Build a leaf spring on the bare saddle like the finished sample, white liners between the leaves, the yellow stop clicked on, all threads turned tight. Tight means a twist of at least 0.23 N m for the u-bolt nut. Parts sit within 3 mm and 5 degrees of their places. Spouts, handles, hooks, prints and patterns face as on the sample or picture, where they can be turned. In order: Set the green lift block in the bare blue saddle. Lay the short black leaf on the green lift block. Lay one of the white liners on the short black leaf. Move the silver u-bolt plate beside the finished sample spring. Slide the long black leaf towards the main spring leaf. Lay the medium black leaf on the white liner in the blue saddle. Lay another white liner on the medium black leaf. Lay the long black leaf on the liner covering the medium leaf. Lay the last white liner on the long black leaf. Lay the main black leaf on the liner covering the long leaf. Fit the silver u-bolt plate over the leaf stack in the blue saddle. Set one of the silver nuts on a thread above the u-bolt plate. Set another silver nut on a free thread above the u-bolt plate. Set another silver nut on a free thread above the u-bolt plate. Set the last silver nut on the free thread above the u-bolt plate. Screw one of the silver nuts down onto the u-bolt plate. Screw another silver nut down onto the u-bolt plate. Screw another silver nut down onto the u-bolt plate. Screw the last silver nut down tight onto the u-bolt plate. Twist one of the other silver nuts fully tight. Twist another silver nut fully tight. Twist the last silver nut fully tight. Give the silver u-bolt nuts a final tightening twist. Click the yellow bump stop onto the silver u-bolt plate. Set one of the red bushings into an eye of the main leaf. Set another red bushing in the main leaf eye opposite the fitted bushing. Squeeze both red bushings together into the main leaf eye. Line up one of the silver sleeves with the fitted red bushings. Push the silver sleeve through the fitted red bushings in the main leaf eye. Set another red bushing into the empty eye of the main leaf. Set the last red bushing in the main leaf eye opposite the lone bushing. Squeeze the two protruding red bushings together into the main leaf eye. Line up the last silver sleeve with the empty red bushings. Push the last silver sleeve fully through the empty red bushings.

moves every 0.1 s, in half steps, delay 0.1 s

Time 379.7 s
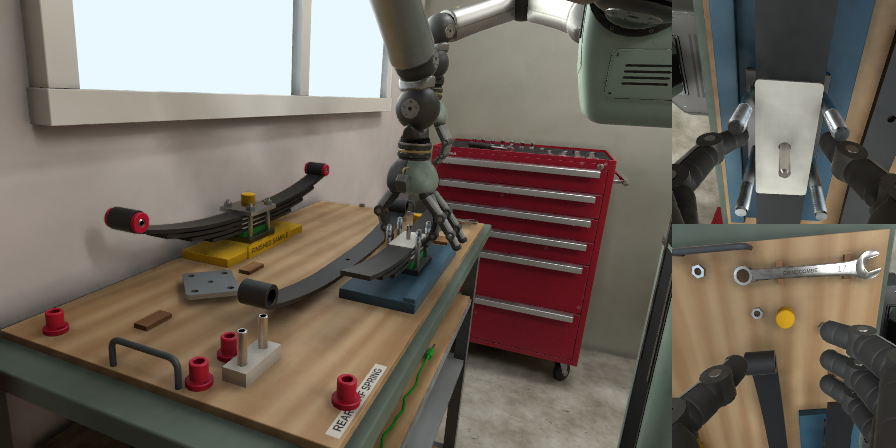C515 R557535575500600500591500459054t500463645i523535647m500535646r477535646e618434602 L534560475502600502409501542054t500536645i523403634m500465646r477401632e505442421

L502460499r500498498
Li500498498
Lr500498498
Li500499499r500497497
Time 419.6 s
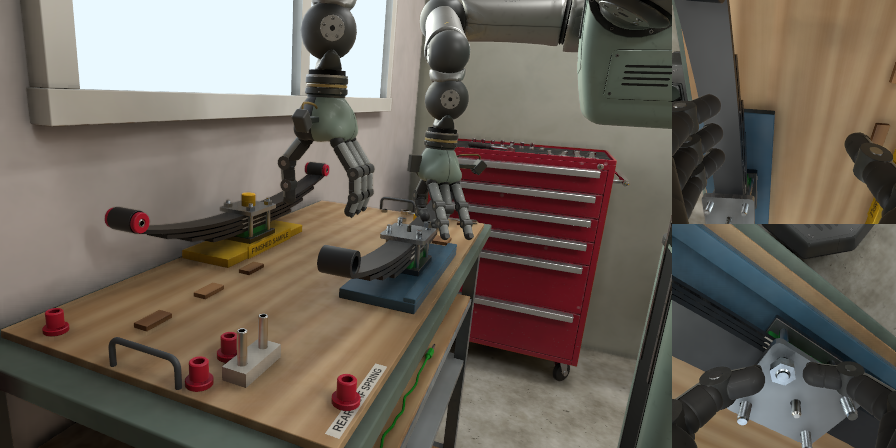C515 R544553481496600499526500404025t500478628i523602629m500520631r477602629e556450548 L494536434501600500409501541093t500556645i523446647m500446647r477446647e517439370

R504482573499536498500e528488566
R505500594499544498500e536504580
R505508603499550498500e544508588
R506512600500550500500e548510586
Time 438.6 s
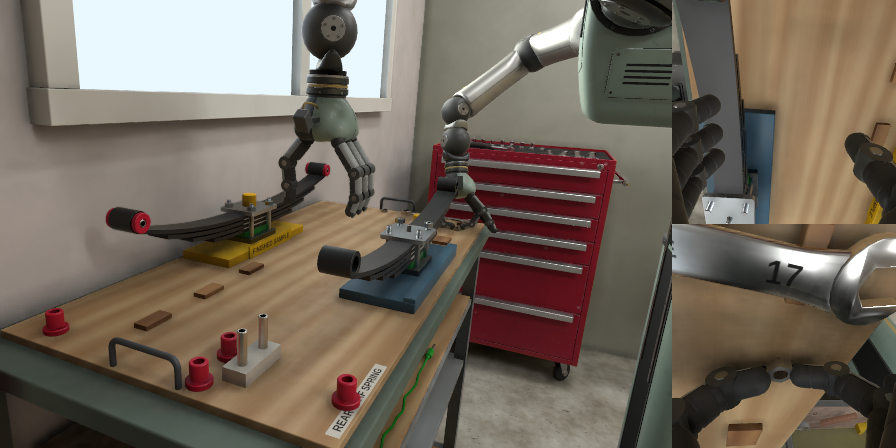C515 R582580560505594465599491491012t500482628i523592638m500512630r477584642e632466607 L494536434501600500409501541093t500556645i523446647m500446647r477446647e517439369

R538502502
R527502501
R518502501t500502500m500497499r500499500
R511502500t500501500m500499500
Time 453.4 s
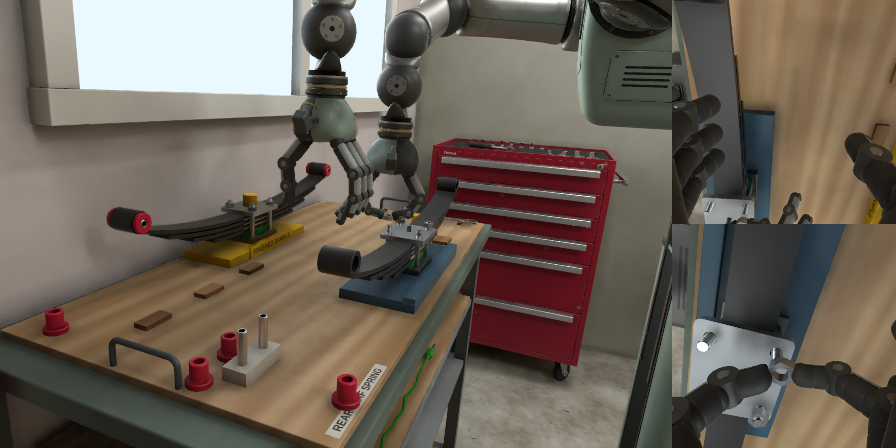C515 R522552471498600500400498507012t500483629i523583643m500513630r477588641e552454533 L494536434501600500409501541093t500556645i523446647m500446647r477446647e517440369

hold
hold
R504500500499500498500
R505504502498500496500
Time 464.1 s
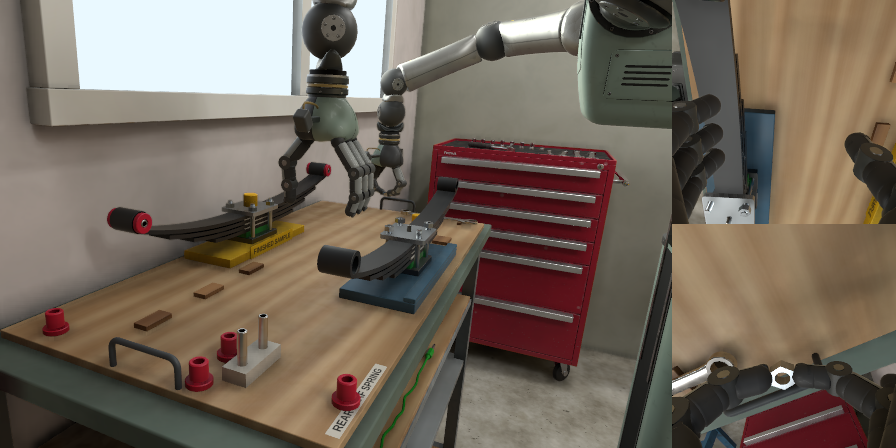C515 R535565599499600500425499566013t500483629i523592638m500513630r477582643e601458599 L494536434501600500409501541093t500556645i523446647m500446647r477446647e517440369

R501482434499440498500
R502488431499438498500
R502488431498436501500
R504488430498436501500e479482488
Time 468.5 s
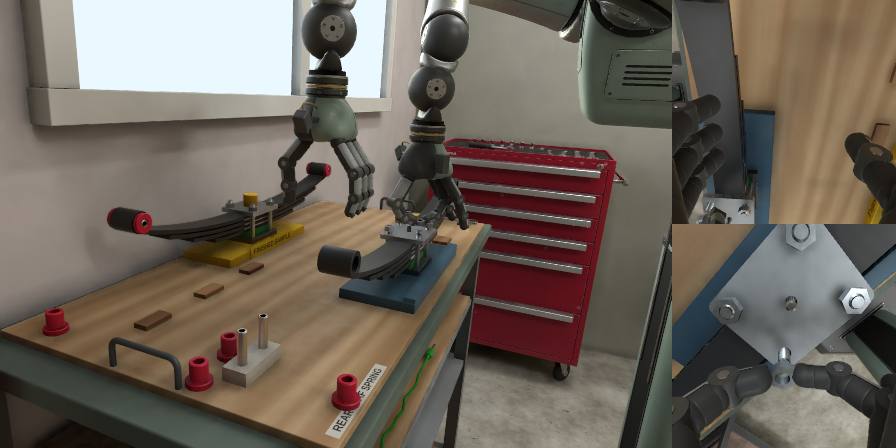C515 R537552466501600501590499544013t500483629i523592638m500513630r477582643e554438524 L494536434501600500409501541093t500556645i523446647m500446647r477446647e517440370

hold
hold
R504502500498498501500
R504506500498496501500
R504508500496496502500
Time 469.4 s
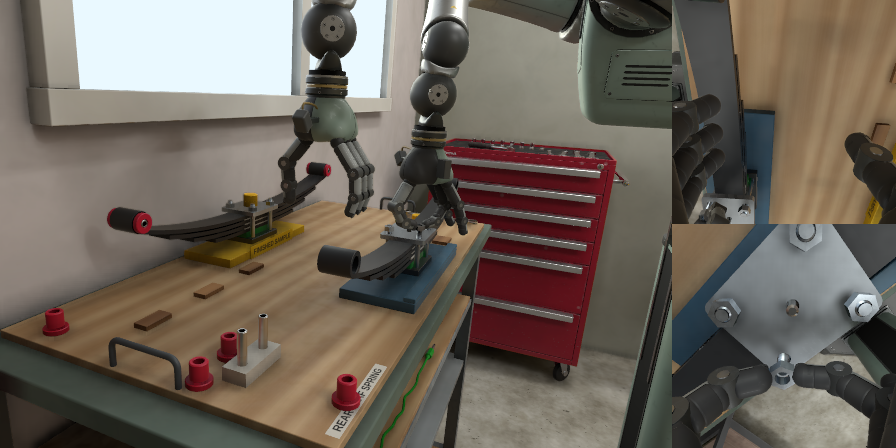C515 R537556466499600499588501547013t500483629i523592638m500513630r477582643e553440525 L494536434501600500409501541093t500556645i523446647m500446647r477446647e517440369

R503502501
hold
hold
hold
R503502501
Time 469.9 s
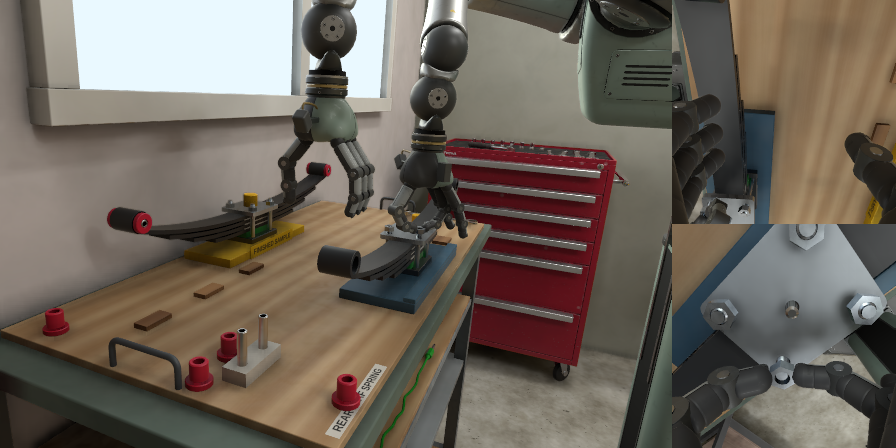C515 R537556466499600498588502547013t500483629i523592638m500513630r477582643e553440525 L494536434501600500409501541093t500556645i523446647m500446647r477446647e517440369

R503504501e497516503
R503506501e495528509
R503506501500506500500e496524511
R503502501500536500500e497524508
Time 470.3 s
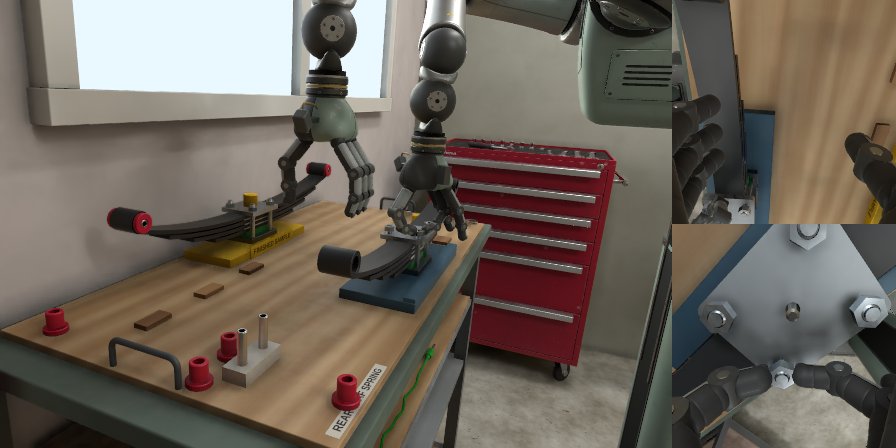C515 R537558466499600498589502545013t500483629i523592638m500513630r477582643e553444527 L494536434501600500409501541093t500556645i523446647m500446647r477446647e517440369

R504500500500570500500
R504500500499592498500
R503502501499604498500
R503500501499610498500
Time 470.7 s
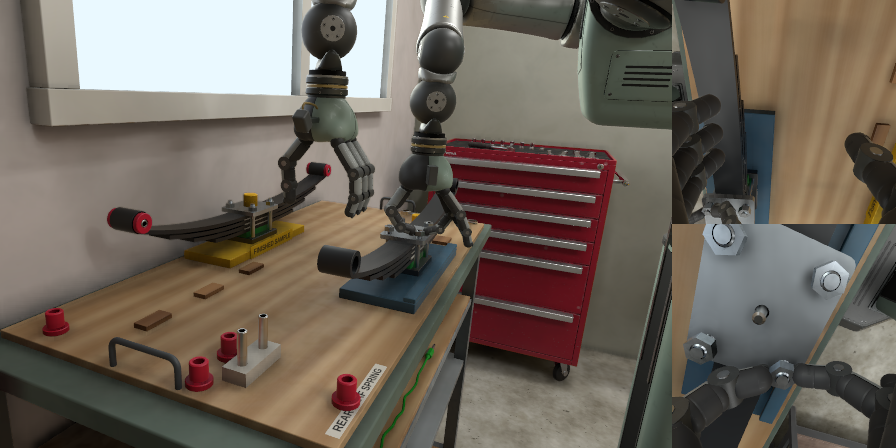C515 R537558466499600498599500483013t500483629i523592638m500513630r477582643e552451530 L494536434501600500409501541093t500556645i523446647m500446647r477446647e517440369

R503500501499608498500e499524512
R503500501499600498500
R501500502500584500500m500496499e500518504
R501500502500552500500t500501500m500499500
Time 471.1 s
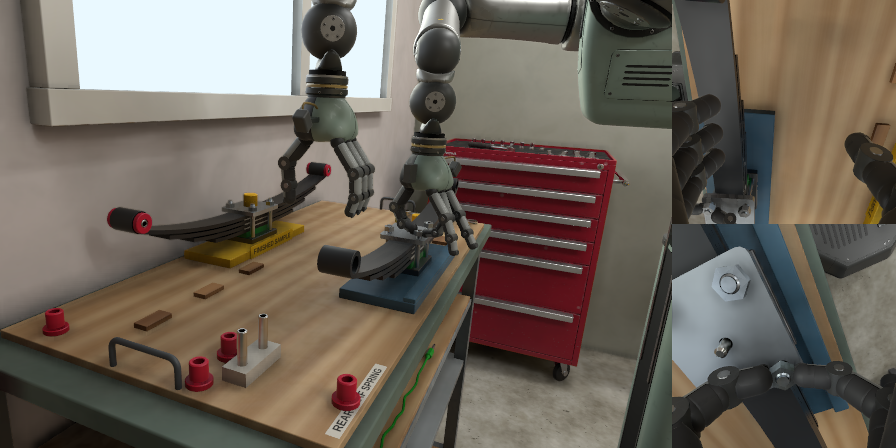C515 R537558465499600498561499421013t500483628i523592638m500514630r477582643e552456532 L494536434501600500409501541093t500556645i523446647m500446647r477446647e517440369

Rt500499500m500499500
Rm500501500
Rt500498500
Rt500498500m500501500
Rt500496500m500503499
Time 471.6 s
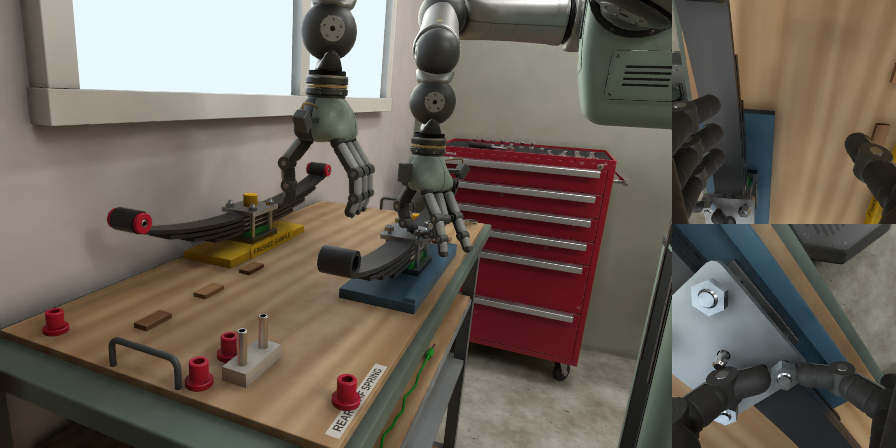C515 R537558466499600498554499416016t500481629i523592638m500516631r477582643e552457532 L494536434501600500409501541093t500556645i523446647m500446647r477446647e517440369

Rm500504499
Rt500498500
Ri500504497r500508496
R503496501i500507495r500514492
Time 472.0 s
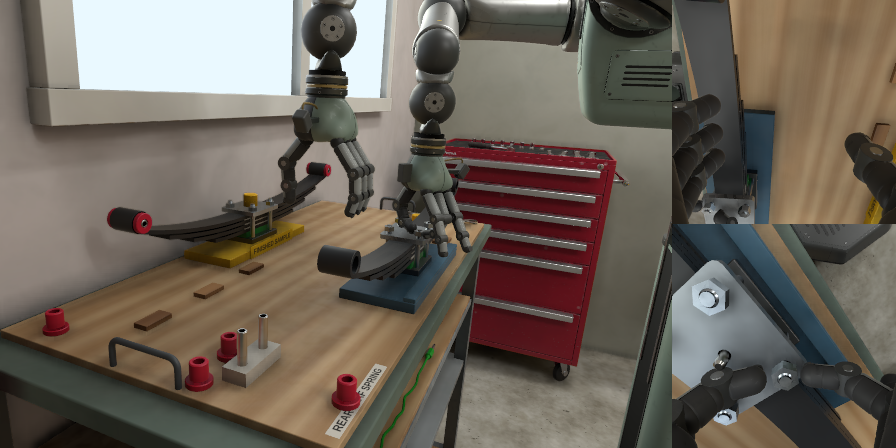C515 R537558466499600498555499416023t500479628i523592638m500519630r477584642e552457532 L494536434501600500409501541093t500556645i523446647m500446647r477446647e517440369

R503478501r500515490
R503460501i500505495r500512491
R503454501m500500501
R504458500i500504497r500505496e503462501
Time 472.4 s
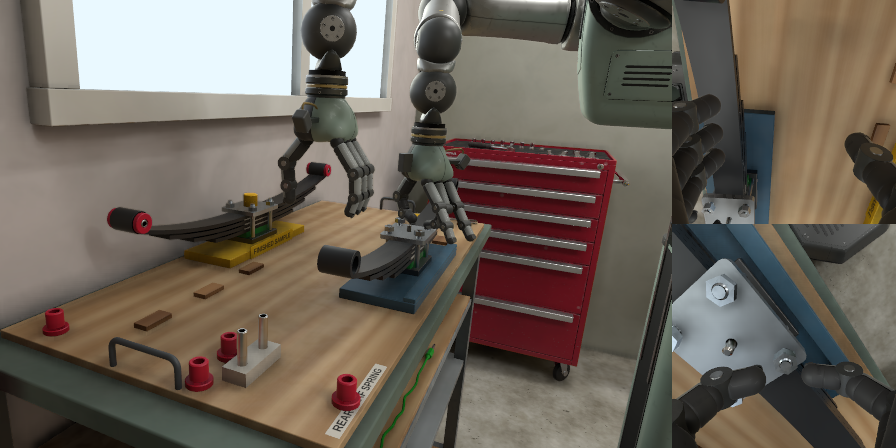C515 R537551466499600498555499416023t500479628i523596635m500520630r477600632e552453533 L494536434501600500409501541093t500556645i523446647m500446647r477446647e517440369

R504474500e502470495
Re501486497
Ri500504496
Ri500504496
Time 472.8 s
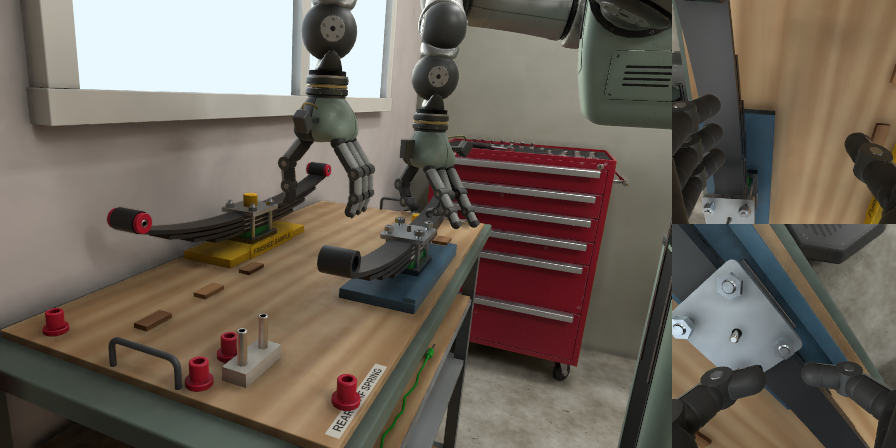C515 R537548466499600498555499416023t500479628i523599633m500520631r477602629e553448533 L494536434501600500409501541093t500556645i523446647m500446647r477446647e517440369

Lr500499500
Lt500503501i500492499m500497500r500492499
Lt500510502i500475496m500490501r500475496
Lt500513501i500464490m500484500r500464490
Lt500515499i500465486m500484499r500465486
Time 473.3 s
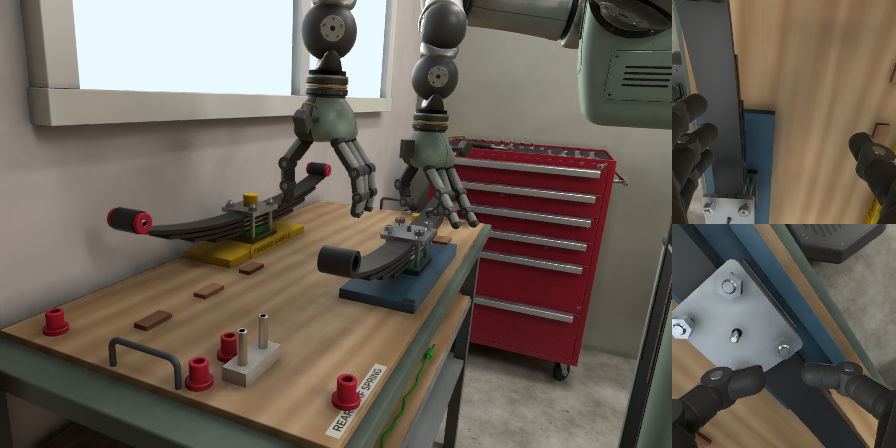C515 R537548466499600498555499416023t500479628i523598633m500520631r477602629e553448533 L494536434501600500409501541111t500564646i523424644m500436648r477424644e517440369

Lt500511499i500477488r500477488
Li500488492
Li500493495r500493495
Li500496496r500496496
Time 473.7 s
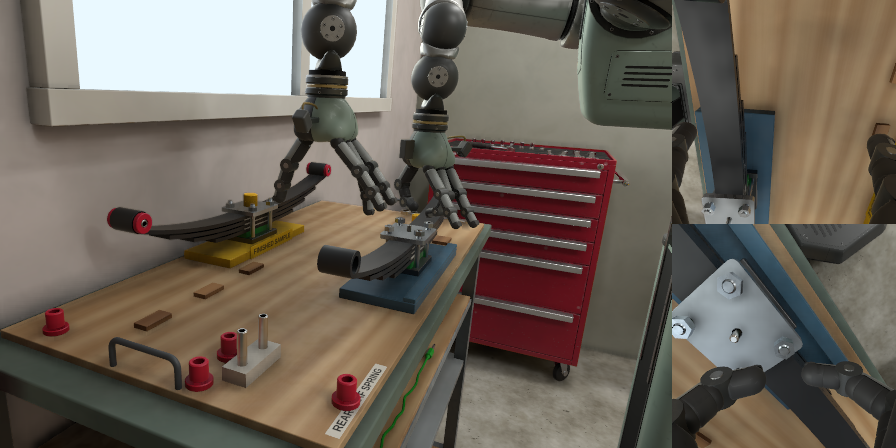C515 R537548466499600498555499416023t500479628i523598633m500520631r477602629e553448533 L494536434501600500409501541126t500575645i523400631m500426646r477400631e517440369

R502498505 L503498503500498500500t500499499m500502500
R505496522500498500500 L509500509500486500500t500495499m500506500
R510494542500494500500 L515502518498472501500t500492499m500509500
R514492566500490500500 L523506527497458499500t500490500m500510500
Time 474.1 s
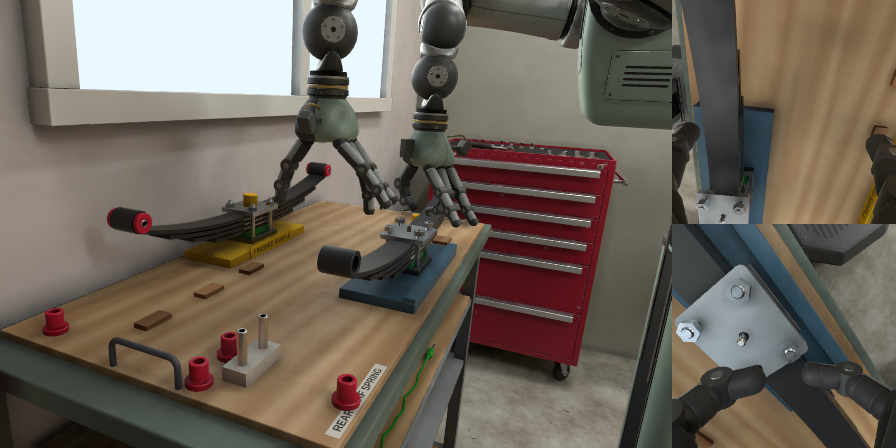C515 R538547470499600498557499418023t500479628i523598633m500520631r477602629e554447537 L495536436501600500405501531121t500570645i523398629m500432647r477401633e516440371

R517490587500488500500 L529508535499444498500t500489500m500510500
R521488600500486500500 L533510540499434498500t500491500m500511500e483502534
R524488606500484500500 L535510539497430499500t500493500m500511500
R522486606502484499500 L538510540497428497500t500494500m500511500
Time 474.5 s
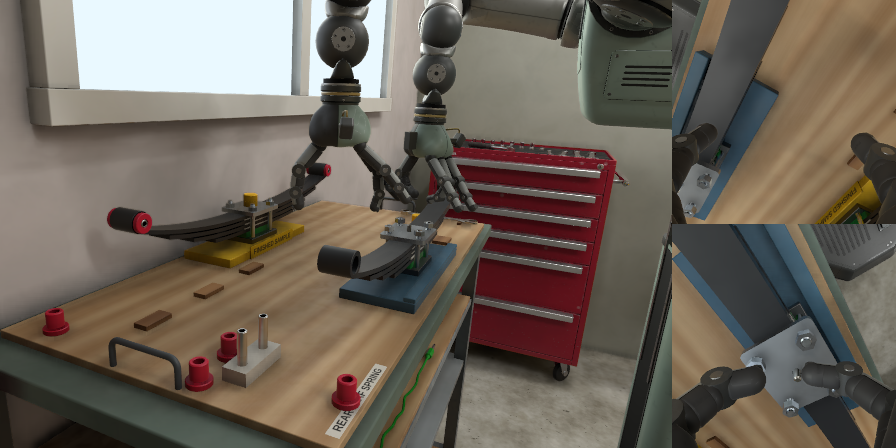C515 R541545491499600498565499424023t500479628i523598633m500520631r477602629e560444557 L502539444503600498401502484097t500559645i523398629m500445647r477402633e512441378

R521488605502484499500 L536512541498430496500t500494500m500511500
R521488605502484499500e558480584 L535512539499428498500t500493500m500512500
R522486606502484499500e565478580 L536510541499428498500t500492500m500512500
R523486604502484499500e569482574 L536510541499430498500t500491500m500512500
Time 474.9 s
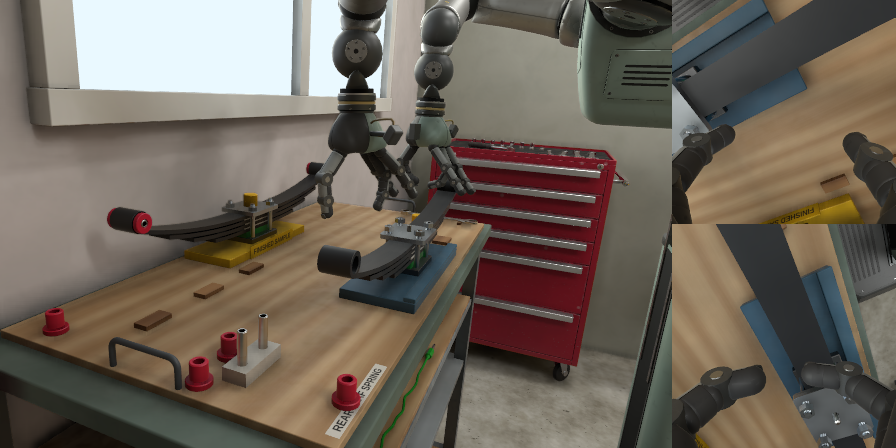C515 R546543514500600499574499433023t500479628i523598633m500520631r477602629e573440575 L509542453506600499424504435076t500553645i523398629m500459647r477402633e509443385

R523488608502484499500e574488572 L538512540498428496500t500491500m500512500
R522488606500484500500e577492564 L536510541498428496500t500491500m500512500
R522488606500484500500e582492560 L536512541499428498500t500491500m500512500
R522486606502484499500 L536512541499428498500t500491500m500511500
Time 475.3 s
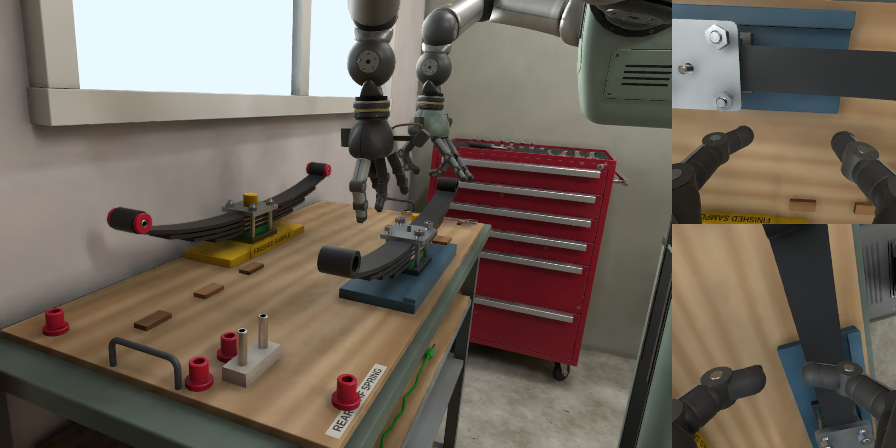C515 R550540538500600499582499442023t500479628i523598633m500520631r477602629e591437591 L517545462508600501469504405053t500543645i523398629m500473647r477402633e506447393

R521486605502484499500 L535510539499430498500t500491500m500505500
R521488605502484499500 L533510534498436496500t500490500m500504500e492512536
R520488603502484499500 L527508530499444498500t500489500
R518488593502486499500 L520506520499460498500t500488499
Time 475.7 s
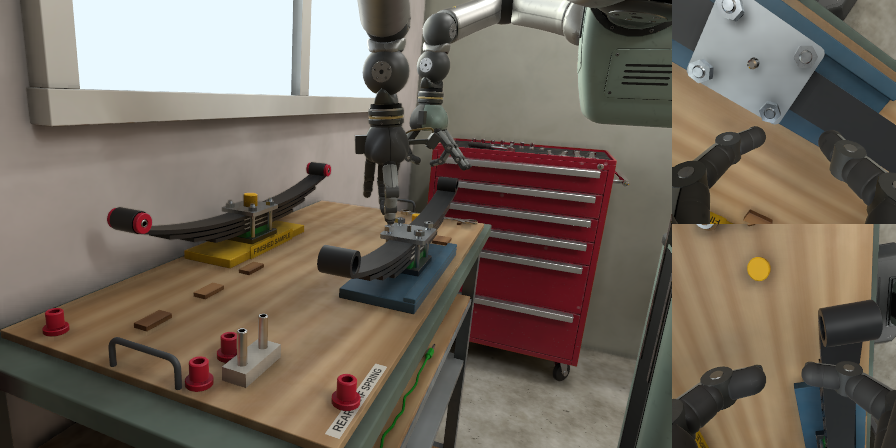C515 R554537561500600499588499453023t500479628i523598633m500520631r477602629e609437600 L524547470508600504517502401036t500533646i523398629m500479647r477402633e504450400

R518490578502488499500 L513504509499476498500t500496499m500506499r500496496
R511492554502492499500 L506500504t500486495i500501502m500522491r500498498
R508494532502496499500 Lt500497500i500499500m500499500r500496496
R504496514 Lt500497501
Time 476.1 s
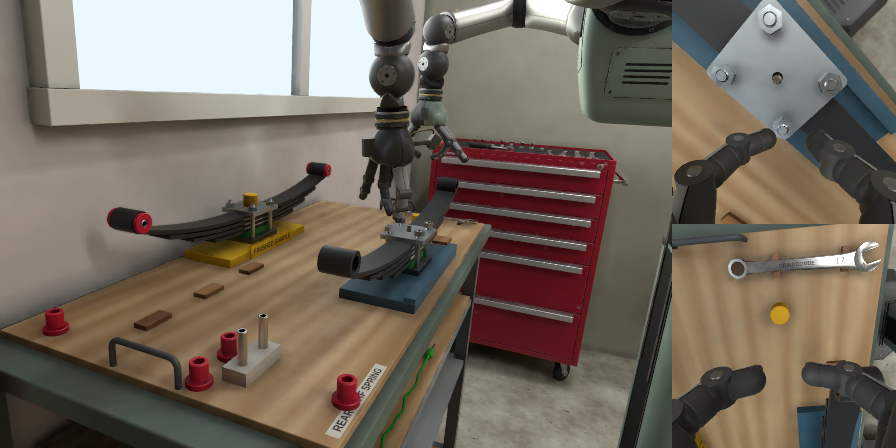C515 R557536574501600500591499459023t500479628i523598633m500520631r477602629e618438603 L525547472509600504527501404013t500522643i523397629m500492643r477403634e504451401

Lt500500502
R501498497501500502500
hold
hold
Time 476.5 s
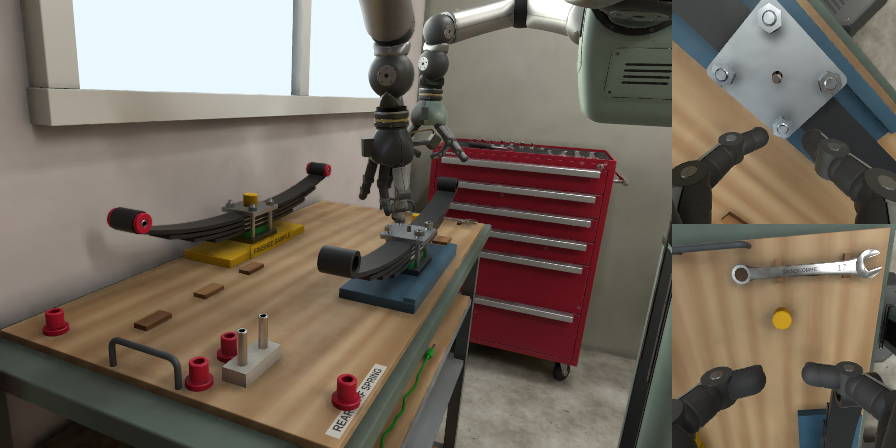C515 R557536575500600500591500459023t500479628i523598633m500520631r477602629e619438603 L525547472509600504527502404024t500522645i523397629m500480646r477403634e504451401

R501498497
hold
R500498496
R499498494 L501500497
hold
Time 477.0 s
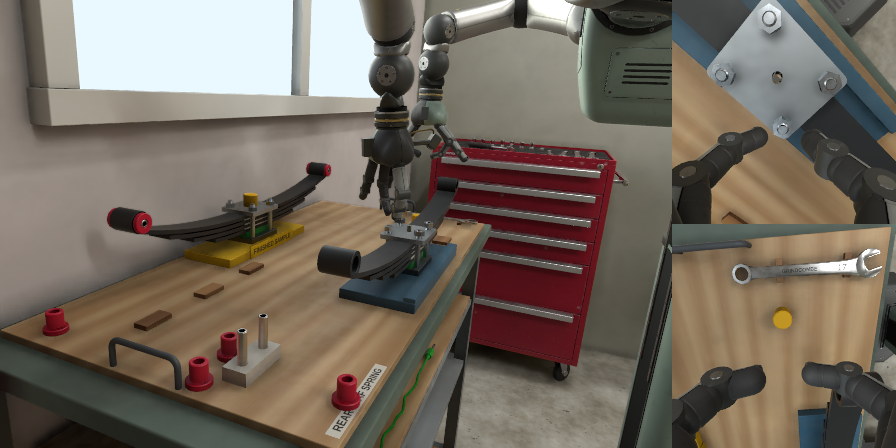C515 R556536575500600500591500459023t500479628i523598633m500520631r477602629e619438603 L525547472509600504527502404024t500522645i523397629m500480646r477403634e504451401

hold
hold
L500510500500482500500
L498520501498468501500
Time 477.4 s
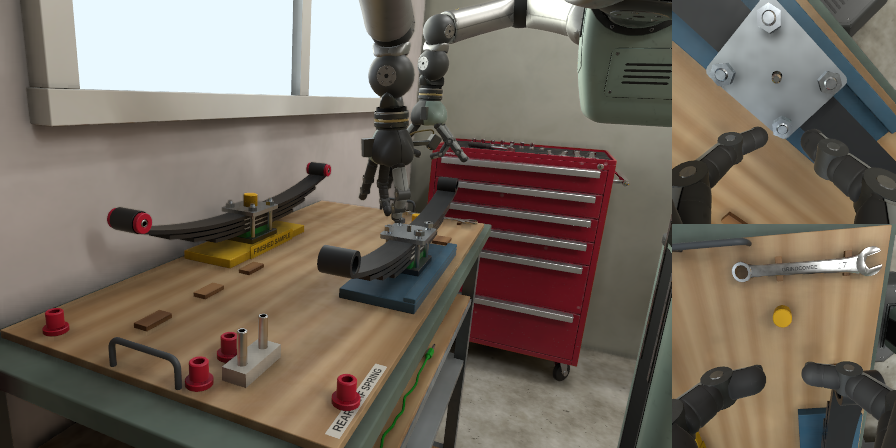C515 R556536574500600500591500459023t500479628i523598633m500520631r477602629e618438603 L525549472509600505532502405024t500522645i523397629m500480646r477402634e504452401

L497524499497478499500
L499524498500492500500t500498500m500501500
L501520497t500495500m500505500
L504512498500500500500t500495500
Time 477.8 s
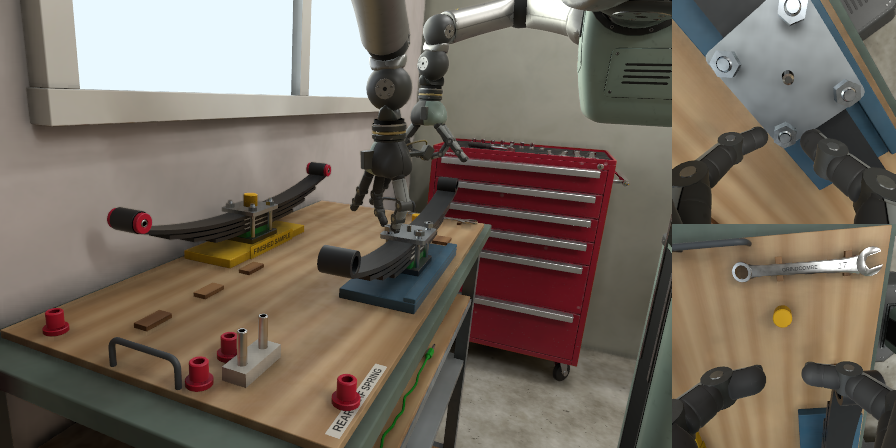C515 R556536574500600500591500459023t500479628i523598633m500520631r477602629e618438603 L525554472508600505542501409022t500521645i523397629m500481647r477402634e504456402

L502504499t500495500m500505500
Lm500502500
Lt500496499i500502501m500505498r500496497
Lt500496498i500505504m500507497r500499499
L501500497500506500500t500495498i500506505r500502501
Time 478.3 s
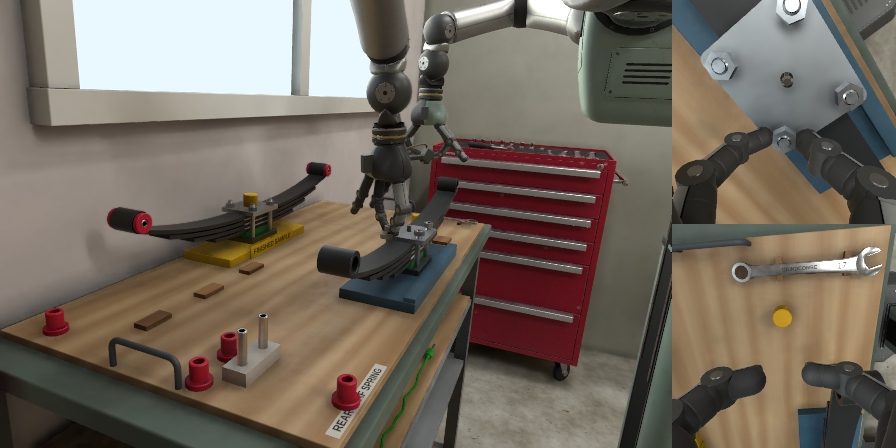C515 R556536574500600500591500459023t500479628i523598633m500520631r477602629e618438603 L525554472509600504542500409014t500517645i523399630m500485646r477401633e504456402

L501500497503534501500i500506505r500504503
L502500499506566504500i500506505r500506505e499490503
Re497494497 L502500499509588505500i500506505r500507505
L501500497508598503500i500506504m500506498r500505503
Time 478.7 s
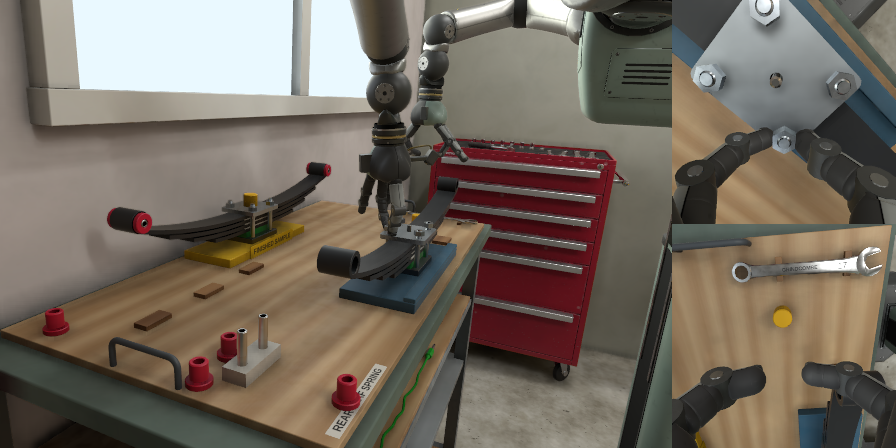C515 R556536574500600500591500459023t500479628i523598633m500520631r477602629e619438603 L525555472508600504508503400013t500516644i523405636m500485646r477405636e504454403

L499500498508600503500i500503502r500501501e500486504
L500498500508602503500i500501500r500502501
L502498499509604505500i500501501e500486504
L502498499511604504500i500503501r500501500
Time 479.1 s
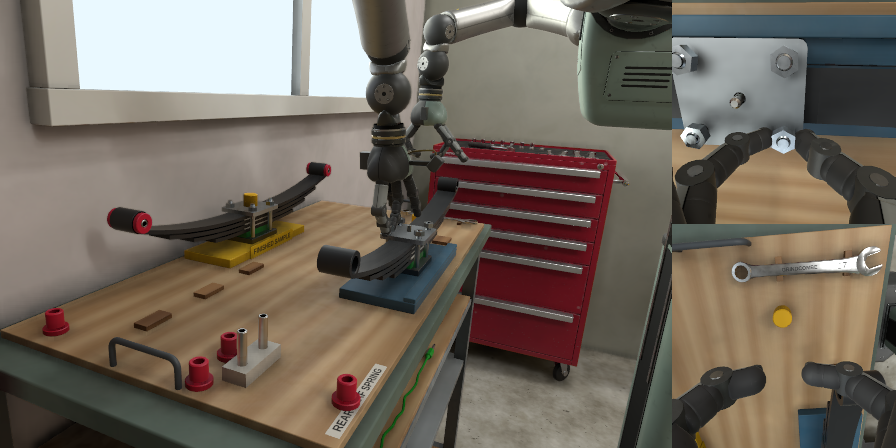C515 R556536574500600500591500459023t500479628i523598633m500520631r477602629e619438603 L525555472509600504437509423013t500516645i523409638m500485646r477410639e504451404

L502498499509604505500r500502501e500482511
L502500499508602503500i500501500m500507498r500502501
L502500499508602503500i500501501
L502498499509602505500e501482508
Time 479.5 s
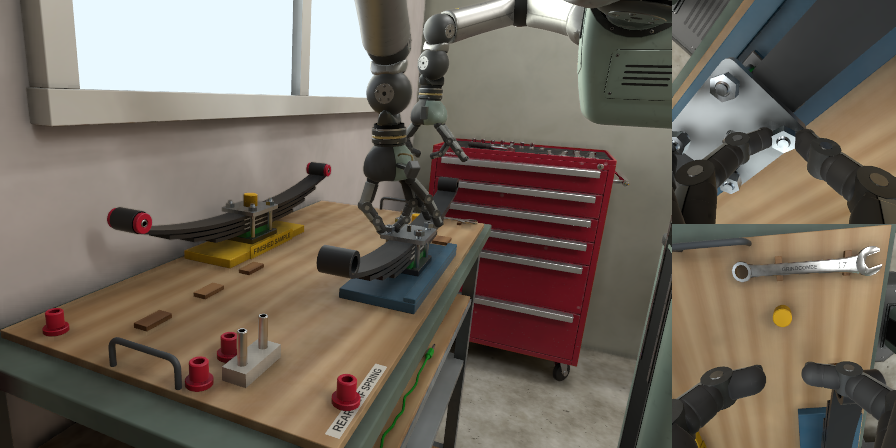C515 R556536574500600500591500459023t500479628i523598633m500520631r477602629e618438603 L525555472509600504401509491013t500516644i523412640m500485646r477412640e504448406

L502498499509602505500
L502498499508602503500
L502498499508604503500e501482513
L502500499509602505500
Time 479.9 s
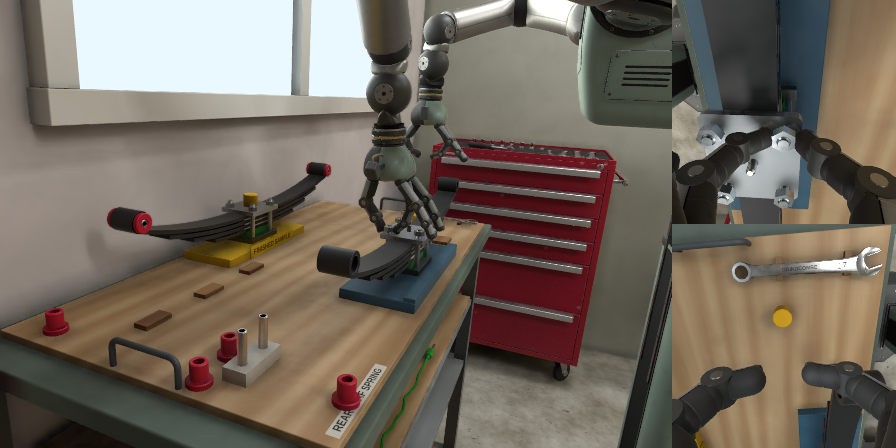C515 R556536574500600500591500459023t500479628i523598633m500520631r477602629e618437603 L525555472509600504423505564013t500516645i523413641m500485646r477413640e504444408

L501500497509604505500
L501500497509604505500e503484512
L500500500508602503500
L500500500508602503500e501496506
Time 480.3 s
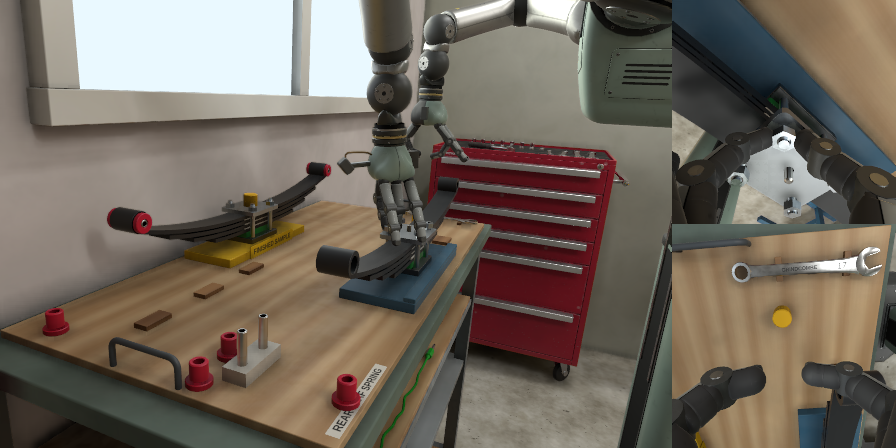C515 R556536574500600500591500459023t500479628i523598633m500520631r477602629e618437603 L525555472508600503491497600013t500516645i523413641m500486646r477413640e505440410

L499500498511602504500e500508496
L501500497511602504500
L502500499509604505500
L502500499508604503500t500497499m500504499e498510501
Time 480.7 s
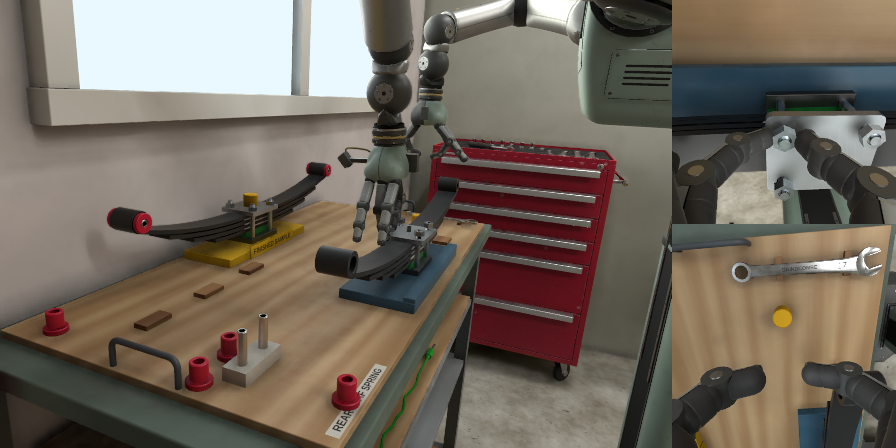C515 R556536574500600500591500459023t500479628i523598633m500520631r477602629e618437603 L525555472508600504564492576013t500517645i523413641m500486646r477413640e505439410

L502500499508602503500t500499500m500502500
L502500499510602502500t500501500m500499500
L502500499508594503500
L502500499508580503500t500501500m500499500
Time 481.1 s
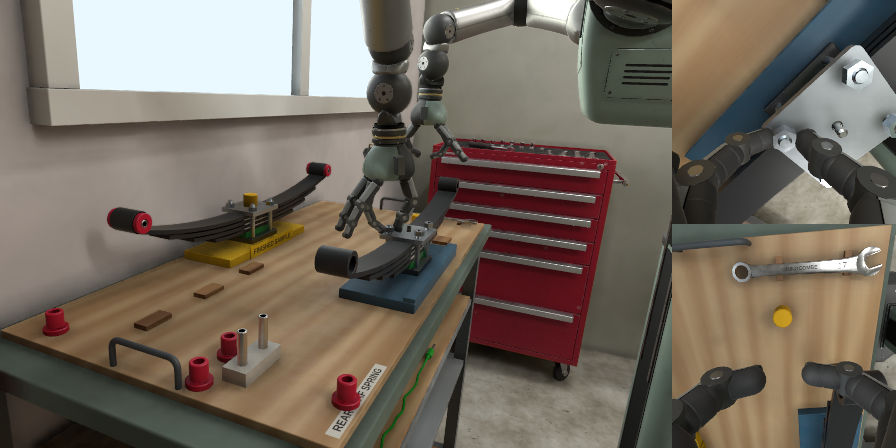C515 R556536574500600500591500459023t500479628i523598633m500520631r477602629e618437603 L525555472509600504599491510015t500518645i523413641m500485646r477413640e505439410

L502500499505548502500m500498500
Lt500503499m500496500
Lt500503499
Lm500496501
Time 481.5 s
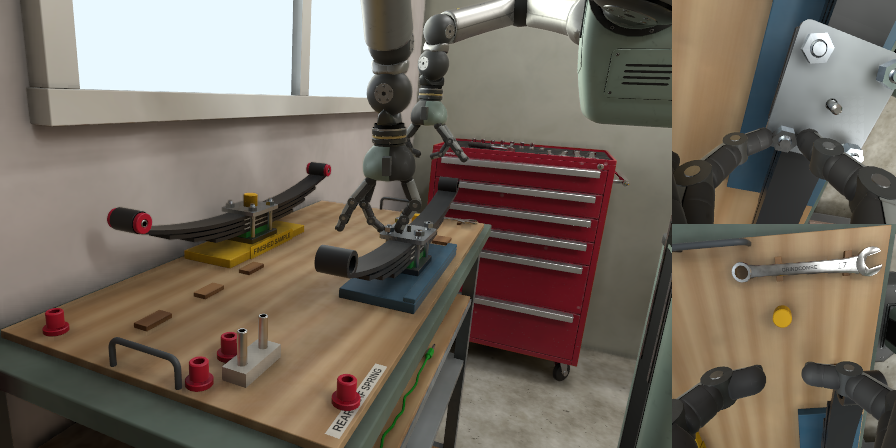C515 R556536574500600500591500459023t500479628i523598633m500520631r477602629e618437603 L525555472508600504598493480019t500520645i523413641m500483645r477413640e505438411

L501500497m500496501
hold
hold
L501500497497466499500i500493495m500499501r500493496
